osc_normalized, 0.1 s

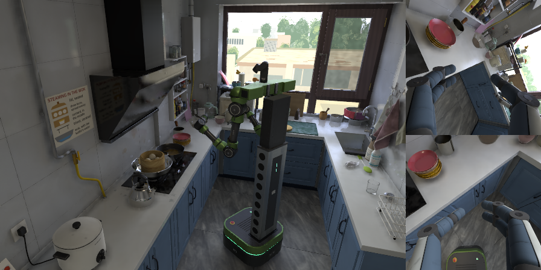R 537 -162 495, 67 0 -74, 1 -100 0, 30, tips 0 -24 146, 12 23 146, -12 23 146. L 548 192 598, 74 -51 -43, -7 -70 71, 63, tips 0 40 145, 12 -40 147, -12 -39 146. Base. Camera -1308 1693 1437, 72 -58 -38, -63 -78 0

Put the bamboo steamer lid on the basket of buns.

[0.002, 0.001, -0.001, 0.000, 0.000, 0.000, 0.53, 0.000, 0.000, 0.000, 0.000, 0.000, 0.000, 0.000, 0.000, 0.000, 0.000, 0.000, 0.000, 0.000, 0.000, 0.000, 0.00, 0.000, 0.000, 0.000, 0.000, 0.000, 0.000, 0.000, 0.000, 0.000, 0.037, -0.150, -0.058]
